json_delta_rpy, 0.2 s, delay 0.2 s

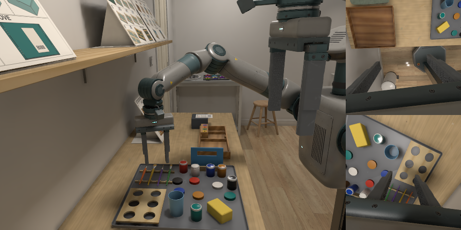R 680 18 197, -1 0 -100, 98 17 -1, 61. L 395 397 476, 0 0 -100, 0 -100 0, 128. Base. Camera 594 861 627, 3 -95 -30, -100 -2 -4

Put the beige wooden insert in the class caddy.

{"right": {"position": {"x": 12.9, "y": 2.0, "z": -27.3}, "rotation": {"roll": 0.0, "pitch": 0.1, "yaw": -3.4}}}
